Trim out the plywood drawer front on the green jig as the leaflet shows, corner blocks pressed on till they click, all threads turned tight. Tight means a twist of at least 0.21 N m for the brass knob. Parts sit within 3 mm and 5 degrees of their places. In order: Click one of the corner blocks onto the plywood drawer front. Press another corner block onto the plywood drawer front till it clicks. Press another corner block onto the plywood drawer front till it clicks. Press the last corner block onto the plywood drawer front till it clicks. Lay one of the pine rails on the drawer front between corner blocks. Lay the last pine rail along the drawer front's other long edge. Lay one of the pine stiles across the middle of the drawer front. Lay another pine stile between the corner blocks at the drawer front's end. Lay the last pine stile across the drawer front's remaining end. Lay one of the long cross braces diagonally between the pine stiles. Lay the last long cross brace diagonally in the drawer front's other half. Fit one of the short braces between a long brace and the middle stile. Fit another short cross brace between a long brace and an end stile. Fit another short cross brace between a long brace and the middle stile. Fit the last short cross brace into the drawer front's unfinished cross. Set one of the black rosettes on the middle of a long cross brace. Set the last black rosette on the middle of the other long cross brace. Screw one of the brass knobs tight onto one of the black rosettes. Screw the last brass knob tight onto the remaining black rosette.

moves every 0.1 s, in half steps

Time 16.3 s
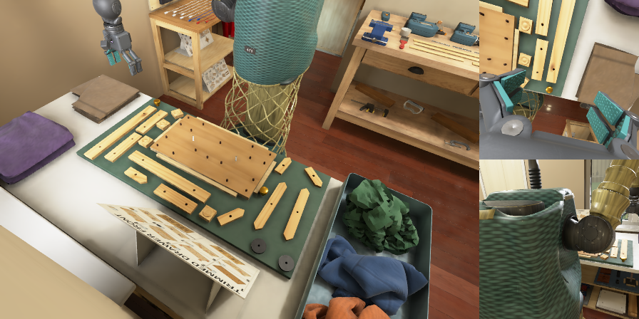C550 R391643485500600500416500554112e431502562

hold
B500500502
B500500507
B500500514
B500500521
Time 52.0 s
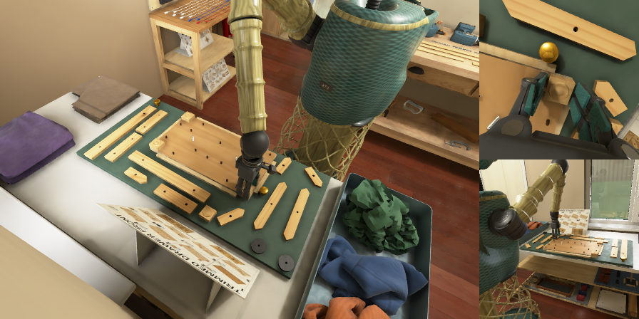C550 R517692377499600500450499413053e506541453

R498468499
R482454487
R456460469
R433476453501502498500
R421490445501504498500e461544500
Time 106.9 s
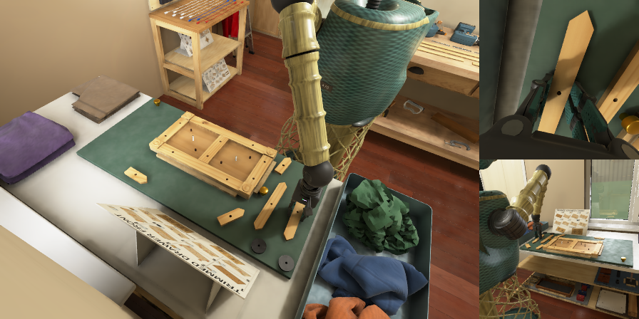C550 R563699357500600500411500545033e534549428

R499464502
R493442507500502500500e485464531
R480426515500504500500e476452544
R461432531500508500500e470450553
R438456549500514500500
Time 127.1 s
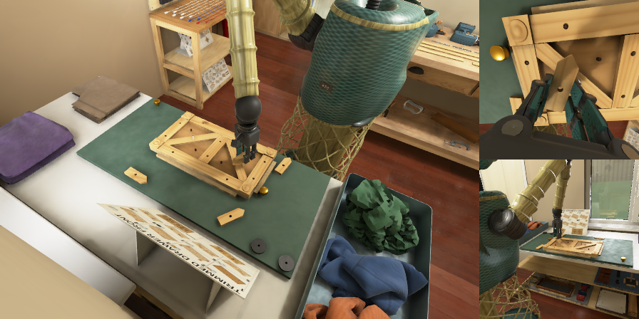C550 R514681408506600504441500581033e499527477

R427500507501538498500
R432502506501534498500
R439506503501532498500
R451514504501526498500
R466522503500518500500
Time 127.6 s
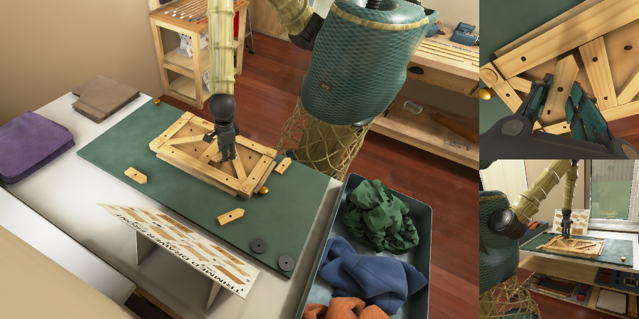C550 R496683410510599503469500595033e492531482

R482520502499510502500
R493510500
R499500502502502501500
hold
R500500500500500500500
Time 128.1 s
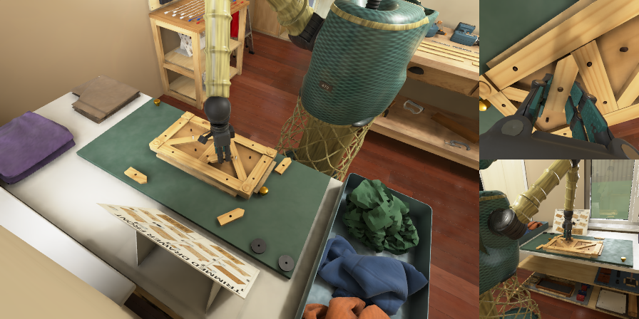C550 R493686410509600503474500597033e492532481

R501508498
R503518500e493514493
R502524501
R500522500
R498514499
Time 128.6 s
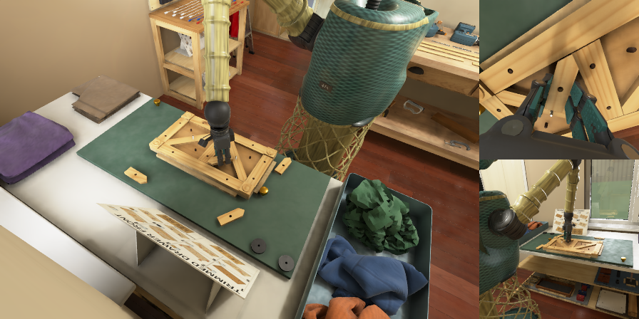C550 R493691410509600502474500596033e491535479

R498506499
R498504499498500506500
R500510500497500515500
R506510499497500515500
R504512501499500509500
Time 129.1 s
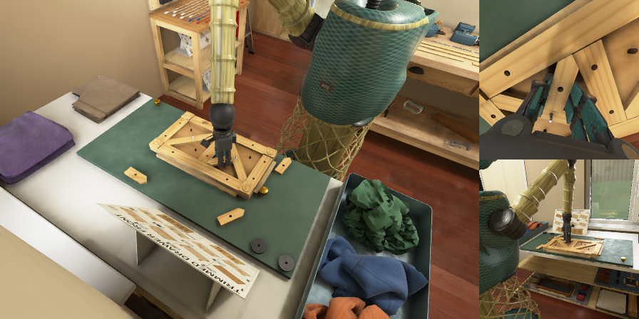C550 R494693410502600501474500597033e497532472

R502512501
R500508500
R501504498
R503502500
hold
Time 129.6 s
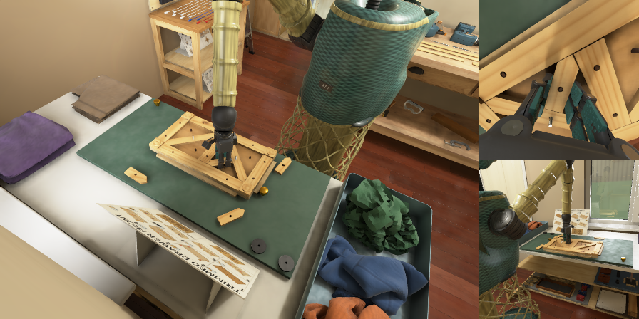C550 R494695410500600501474500597033e499533469

hold
R500500500500500500510
R500500500500500500509
hold
hold
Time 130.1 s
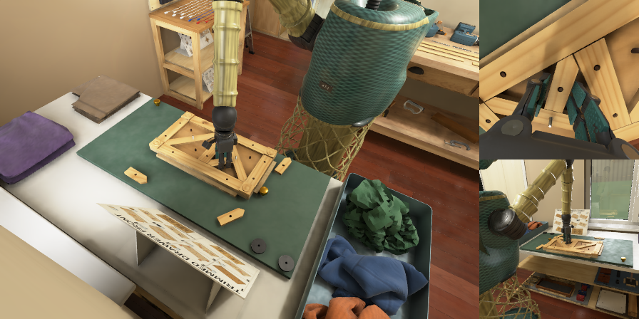C550 R494695410500600500474500596042e499532469

R501488498
R501468498
R503450485500498500500e498478530
R505444462500496500500
R506456436500494500500
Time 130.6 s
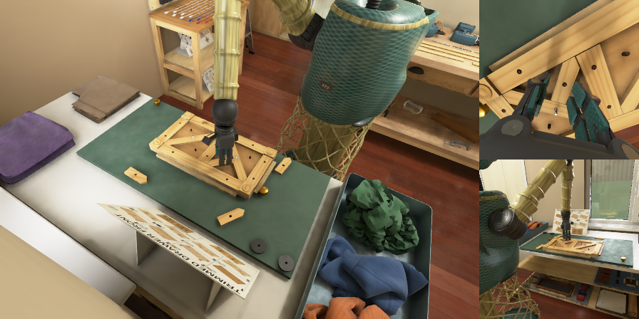C550 R494685406500600500472500596042e500529474

R511476412500492500500
R514492400500490500500
R513500399500490500500e500542448
R511502400500490500500
R511500400498490499500
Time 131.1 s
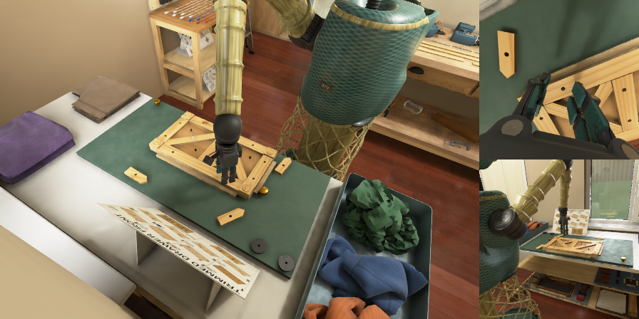C550 R497682381500600501464499593042e501537462

R514500397497488500500
R513502399497488500500
R512510406499490502500e511552446
R509520421499492502500
R507530441
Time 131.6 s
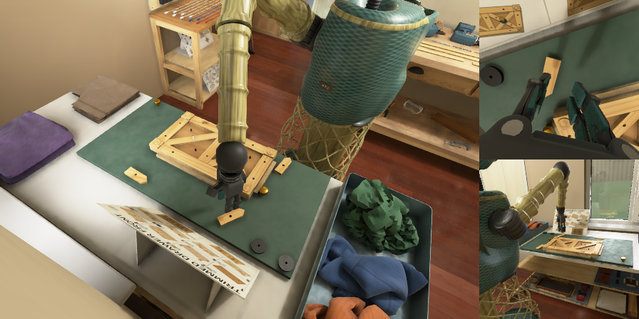C550 R500684355500600501455499589042e504550447

R504534466498498499500
R502528487
hold
hold
hold
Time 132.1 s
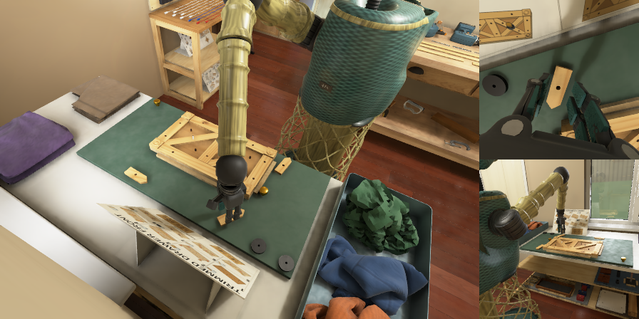C550 R500690350501600501454500589042e504556443

hold
R500520500499498502500
R500536500
R502540501
R500532500
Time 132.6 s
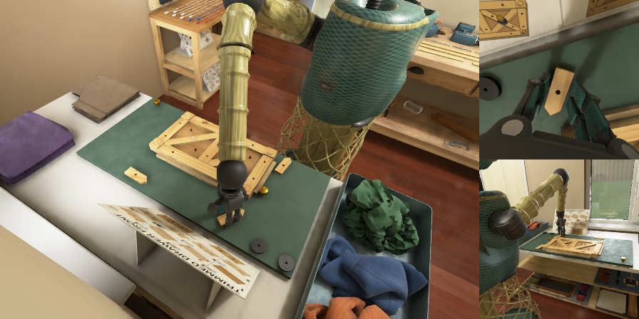C550 R500696350500600500454500589042e505559441

R500522500
R500512500
hold
hold
hold
R500500500500500500460
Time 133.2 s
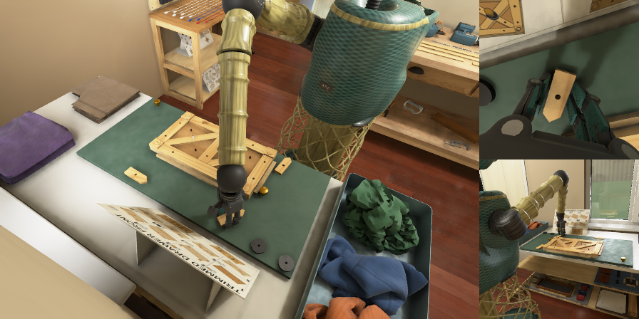C550 R500699350500600500454500589042e505561440

R500500500500500500460
R500500500500500500460
R500500500500500500467
hold
hold
R502486501e495494507
